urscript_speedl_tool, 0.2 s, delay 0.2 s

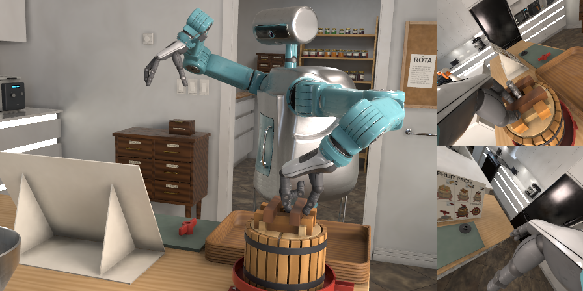R -165 83 1592, 0 100 0, -99 0 -14, 96, tips 15 -12 123, 21 106 124, 4 106 125. L 167 292 949, 1 98 20, 97 4 -25, 9, tips 15 -31 124, 16 -65 126, 7 -45 62. Base. Camera 506, 0 18 98, 100 -3 0

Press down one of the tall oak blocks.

speedl(in_tool([0.000, 0.000, 0.000, 0.00, 0.00, 0.00]), a=5) # right
rq_move(0) # right
set_thumb([0.000, 0.000, 0.000]) # right
set_index([0.000, 0.000, 0.000]) # right
set_middle([0.000, 0.000, 0.000]) # right
speedl(in_tool([0.000, 0.000, 0.000, 0.00, 0.00, 0.00]), a=5) # left
rq_move(204) # left
set_thumb([0.000, 0.005, -0.001]) # left
set_index([-0.005, 0.006, 0.000]) # left
set_middle([-0.005, 0.000, 0.012]) # left
set_base([0.000, 0.000, 0.00])
